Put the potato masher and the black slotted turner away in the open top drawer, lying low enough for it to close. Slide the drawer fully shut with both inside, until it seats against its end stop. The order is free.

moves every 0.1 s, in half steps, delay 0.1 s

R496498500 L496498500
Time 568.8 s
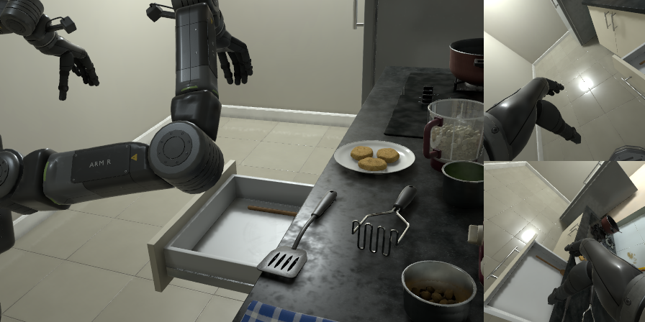C525 R482578507500600500539500592096t515488623i521606624m504606625r487607622l472604602e470581427 L393584546500600500461500408096t515512623i521394624m504394625r487393622l472396602e309547551

R504500497500504500500t500506501i500494501m500494500r500494500l500496502
R517506494502510498500t500511501i500489501m500488500r500488500l500491504
R536512488504520498500t500511501i500488501m500488500r500488500 L498498498
R552520484504530498500t500512500i500488500m500488500r500488500
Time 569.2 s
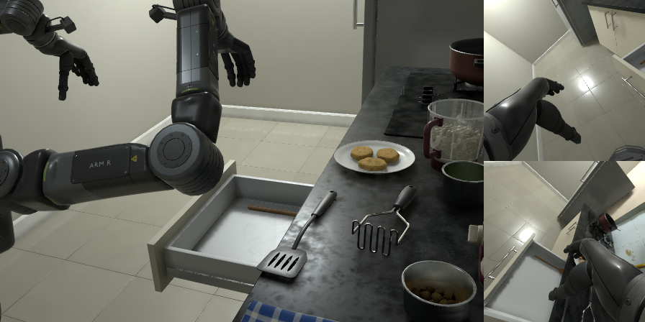C525 R484579506500600501543499590086t515496624i521597626m504598625r488598622l472598605e470582426 L393584546500600500461500408096t515512623i521394624m504394625r487393622l472396602e309547551

R565524480506536497500t500512500i500489500m500488500r500488500l501494503
R567526478506538497500t500512500i500489500m500488500r500489500l501490503
R569526478506538497500t500507500i500498500m500498500r500494500
R569524480506538497500t501521498i500491499m500495499r500496500l500492501
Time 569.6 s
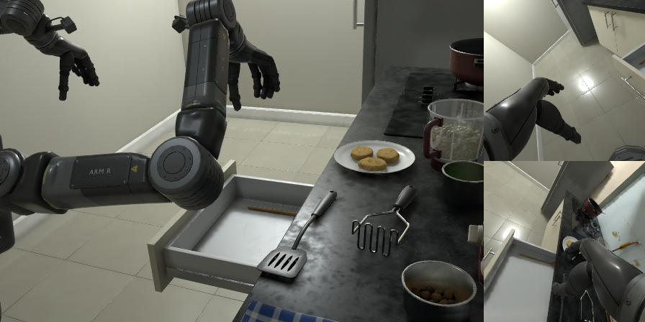C525 R497584503502600504564495577058t515510624i521583626m504583625r488584622l473588609e470586423 L393584545500600500461500408096t515512623i521394624m504394625r487393622l472396602e309547551

R569526480507540495500t500502500i500498500m500498500
R569526478507540495500t501511498i500492499m500494499r500499500
R571526478506540497500t499492500i500502500m500499500
R571526478506538497500
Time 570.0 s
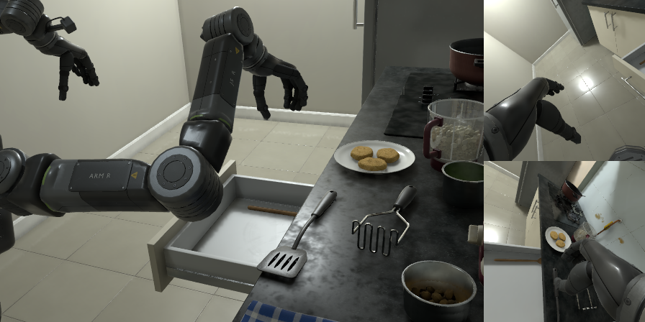C525 R512590499506600508582491556043t516521624i521577625m504580625r488581622l473583609e469590421 L393584545500600500461500408096t515512623i521394624m504394625r487393622l472396602e309547551

R569526480506538497500t499492501
R569526480507540495500
R569526480506540497500
R571526480506540497500
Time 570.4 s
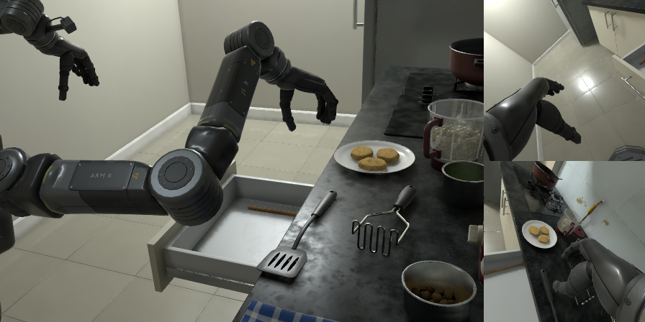C525 R527596495510599510594487532052t515513624i521580625m504580625r488581622l472583609e469591420 L393584545500600500461500408096t515512623i521394624m504394625r487393622l472396602e309547551

R569526480506538497500
R569526480507538495500
R569526478507540495500e503490523
R571526478506540497500e505486529
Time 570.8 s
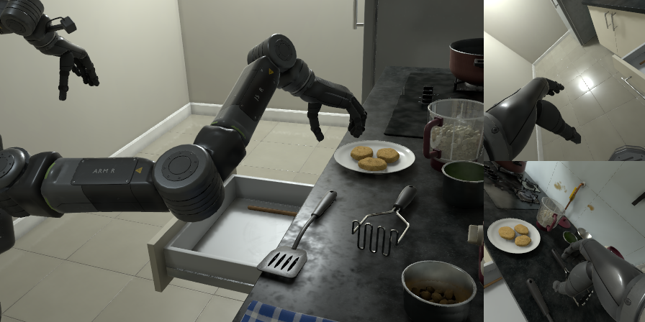C525 R542602491515598511599485505053t515513624i521581625m504580625r488581622l472583609e470590423 L393584545500600500461500408096t515512623i521394624m504394625r487393622l472396602e309547551

R571524480506540497500e504480535
R569526480506540497500
R569528480505540495500
R569536480505538495500
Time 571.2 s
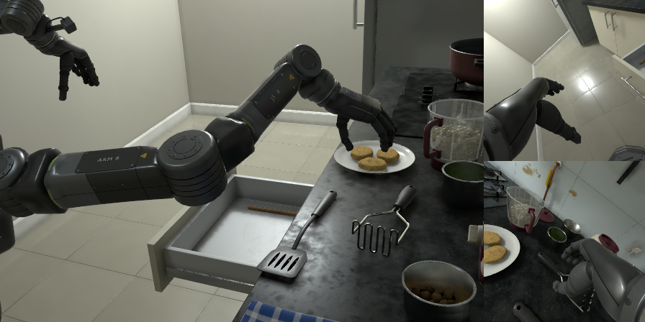C525 R556608487519598511596484477053t515513624i521581625m504580625r488581622l472583609e471587430 L393584546500600500461500408096t515512623i521394624m504394625r487393622l472396602e309547551

R567548482507538495500
R565562482506536497500
R550570486504530497500
R533568490502520498500
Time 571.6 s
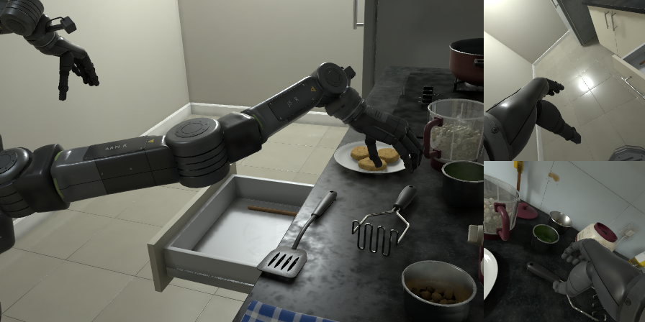C525 R569617484524597509588483456053t515513624i521581625m504580625r488581622l472583609e473586442 L393584545500600500461500408096t515512623i521394624m504394625r487393622l472396602e309547551

R515556494502510498500
R504540497
R498522498
R496508500
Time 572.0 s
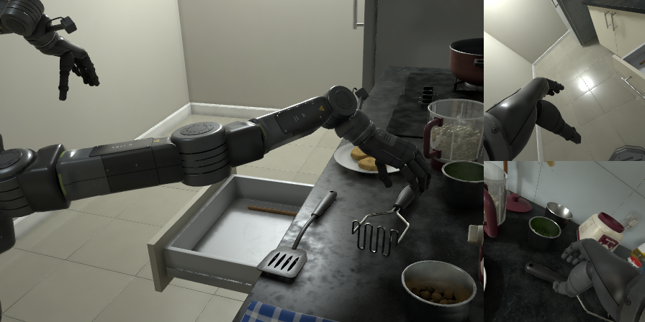C525 R574629483525596508583483447053t515513624i521581625m504580625r488581622l472583609e473590449 L393584546500600500461500408096t515512623i521394624m504394625r487393622l472396602e309547551

hold
hold
hold
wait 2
R492492497
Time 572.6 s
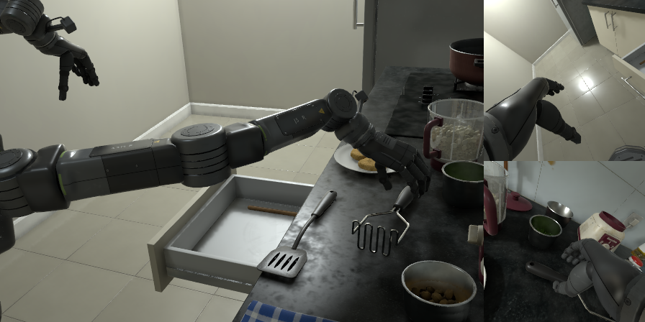C525 R574630483525596508583483448053t515513624i521581625m504580625r488581622l472583609e473590449 L393584546500600500461500408096t515512623i521394624m504394625r487393622l472396602e309547551

hold
hold
R496496498500502500500
hold
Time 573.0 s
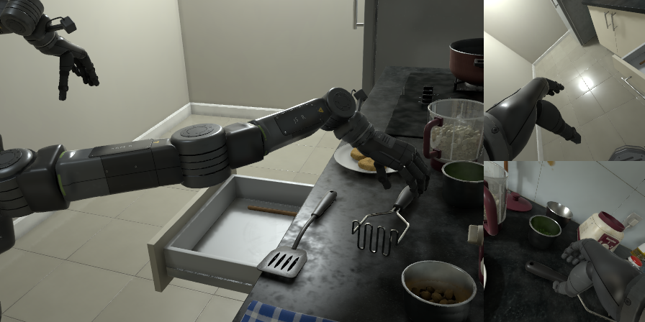C525 R574630483525596508583483448053t515513624i521581625m504580625r488581622l472583609e473590448 L393584545500600500461500408096t515512623i521394624m504394625r487393622l472396602e309547551

hold
R496510498t500505500i500496500m500497500r500496500l500497500
R496524498t500506500i500495500m500496500r500495500l500496500
R498538498m500496500r500495500l500496500
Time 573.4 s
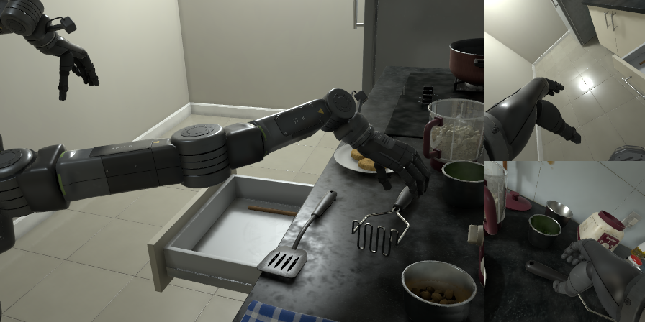C525 R574631483525596508583483447049t515515624i521579625m504579625r488579622l472581609e473590449 L393584546500600500461500408096t515512623i521394624m504394625r487393622l472396602e309547551

R498540500t500504500i500495500m500496500r500495500l500496500
R498534500t500504500i500495500m500496500r500495500l500496500
R496522500t500504500m500496500r500495500l500496500
Rt500504500i500496500m500496500r500495500l500496500
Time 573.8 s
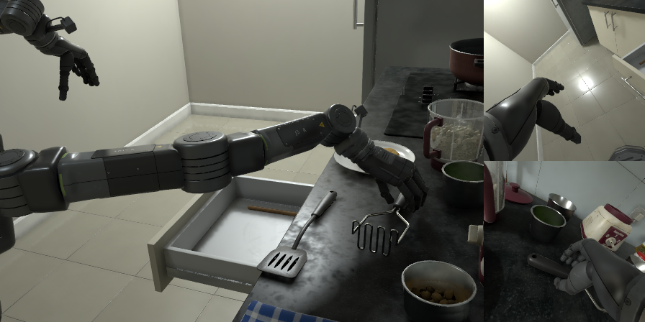C525 R574639483525596508583483447038t515521624i521572625m504574625r488573622l472576609e473593449 L393584546500600500461500408096t515512623i521394624m504394625r487393622l472396602e309547551

Rt500504500i500496500m500496500r500495500l500496500
R496496498t500504500i500496500m500496500r500495500l500496500
Rt500504500i500496500m500496500r500495500l500495500
Rt500504500i500496500m500496500r500495500l500495500
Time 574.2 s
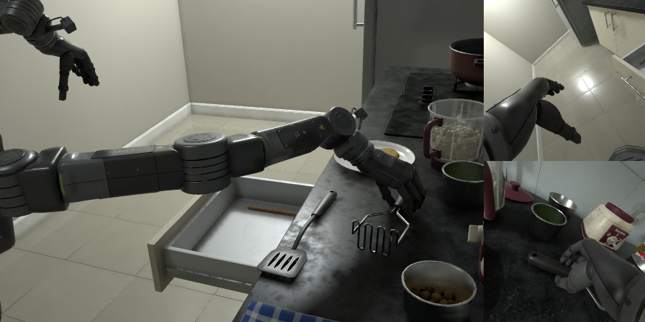C525 R574640483525596508583483447029t515524624i521568625m504569625r488568622l472572609e473594449 L393584545500600500461500408096t515512623i521394624m504394625r487393622l472396602e309547551

Rt500505500i500496500m500496500r500495500l500495500
Rt500505500i500496500m500496500r500495500l500495500
Rt500500499i500501500m500496501r500495500l500494500
Rt500499500i500501500m500496501r500499500l500494500
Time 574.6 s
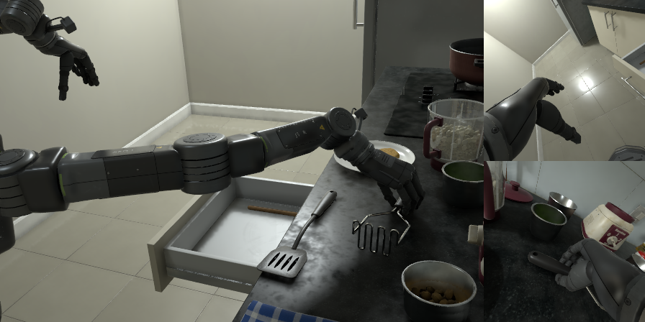C525 R574640483525596508583483447022t515528625i521565626m504564625r488562622l472566609e473594449 L393584546500600500461500408096t515512623i521394624m504394625r487393622l472396602e309547551

Rm500495500l500494500
Rt500501500l500494500
Rt501509498i500496499m500498499r500498499l501500500
Rt501516496i500493498m500498498
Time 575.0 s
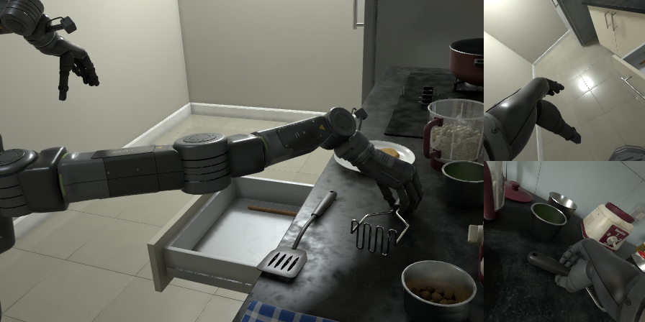C525 R574640483525596508583483447022t515526625i521566625m504561626r488561622l472557610e473594449 L393584545500600500461500408096t515512623i521394624m504394625r487393622l472396602e309547551

R496486500t502520494i500491497m500496497r500497499
R496468500t501517495e500486504
R490442501t501517495i499491498m500494498l500499500e498474496
R481418506
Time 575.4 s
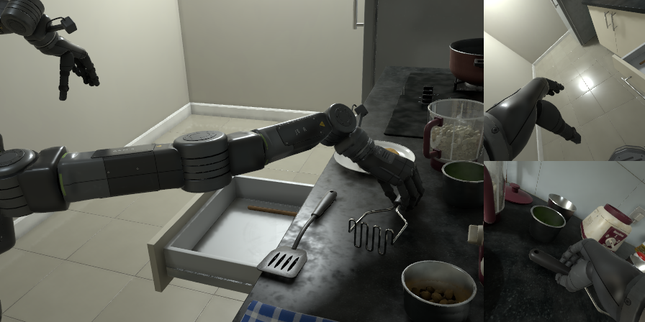C525 R574638483525596508583483447019t516529624i521564625m504562625r487560622l473560609e473593449 L393584545500600500461500408096t515512623i521394624m504394625r487393622l472396602e309547551

R458418515500496498500
R428438529500492500500
R405468537500492500500
R396486544500490500500
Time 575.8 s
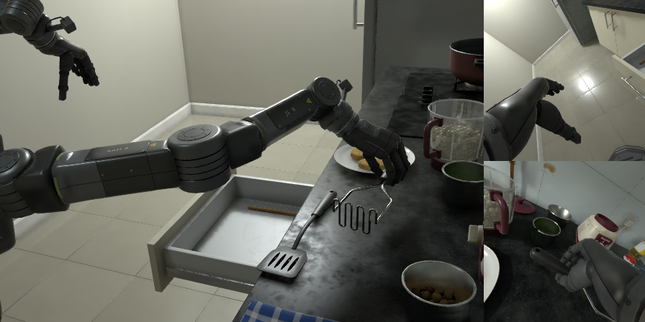C525 R564624487526596509585482450018t516529624i520564625m504561626r487560622l473559609e473588441 L393584545500600500461500408096t515512623i521394624m504394625r487393622l472396602e309547551

R394494543500490500500
R394498545500490502500
R392498545500490502500t499517495e498502482
R392500545500490502500e499498490
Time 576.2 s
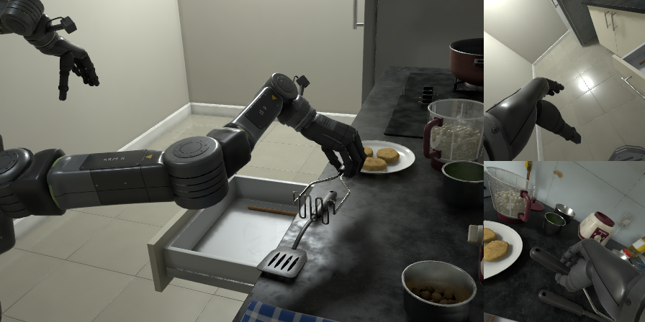C525 R544623496526596511587482455018t516529624i520564625m504561626r487560622l473559609e472590432 L393584546500600500461500408096t515512623i521394624m504394625r487393622l472396602e309547551

R394498543500490502500e500496498
R394500545500490502500e503496506
R394508545498490502500e503496512
R398524544498490502500e502496516
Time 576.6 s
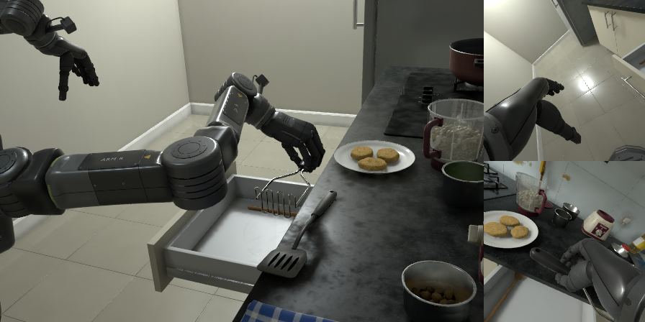C525 R523623505525596513590482461018t516529624i520564625m504561626r487560622l473559609e472590431 L393584546500600500461500408096t515512623i521394624m504394625r487393622l472396602e309547551

R415546536500492502500
R439572525500494502500
R466584512500496502500
R485580504t498517495
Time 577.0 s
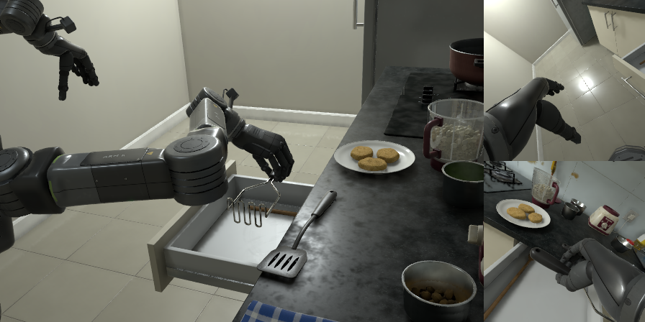C525 R508634511524596514592482466018t516529624i520564625m504561626r487560622l473559609e472590434 L393584545500600500461500408096t515512623i521394624m504394625r487393622l472396602e309547551

R494560501
R496540500
R496522498
R498508498
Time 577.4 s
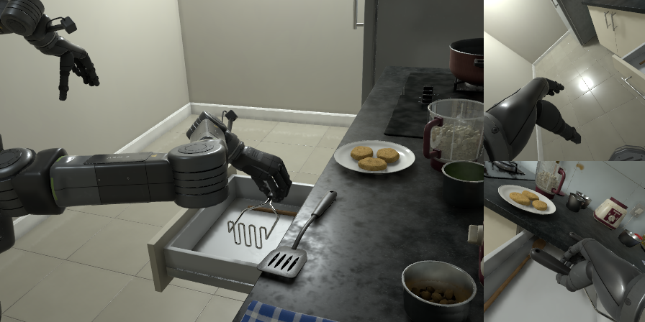C525 R508646512523596514592482466018t515529624i520564625m504561626r487560622l473559609e473593435 L393584545500600500461500408096t515512623i521394624m504394625r487393622l472396602e309547551

hold
hold
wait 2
R498512500
R496532502
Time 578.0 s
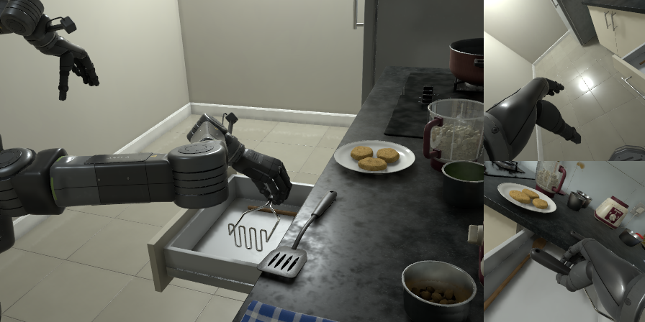C525 R508647512523596514592483466018t515529624i520564625m504561626r487560622l473559609e473593435 L393584546500600500461500408096t515512623i521394624m504394625r487393622l472396602e309547551

R496558502498502500500
R498574504e503508527
R498578502500502500500e503508529
R498570502
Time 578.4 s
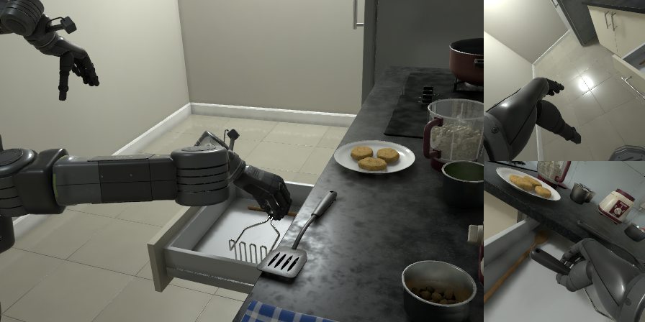C525 R508660512523596513592482466018t515529624i520564625m504561626r487560622l473559609e473595438 L393584546500600500461500408096t515512623i521394624m504394625r487393622l472396602e309547551

R496556500
R496542500
R496530498
R498522500
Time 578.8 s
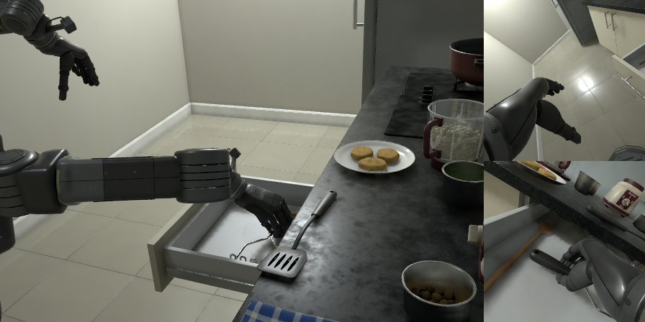C525 R507671513523596514592483465018t515529624i520564625m504561626r487560622l473559609e473597442 L393584545500600500461500408096t515512623i521394624m504394625r487393622l472396602e309547551

R498512498
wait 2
R498498500t499508498i500495499m500497499r500499500
Rt500499500i500499500m500499500r500499500
R498496500i500501500m500501500r500501500l500501500
R498492500t500499500i500502500m500502500r500502500l500502500
